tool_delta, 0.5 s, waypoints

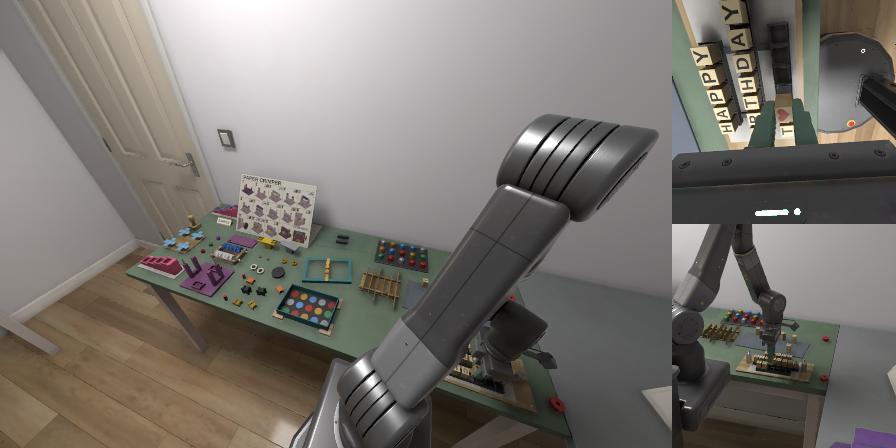R 384 677 247, 0 100 0, -33 0 -94, 17. Base. Camera 751, 0 60 80, 100 0 0

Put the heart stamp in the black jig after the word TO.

R500500533500500500515 B500500500
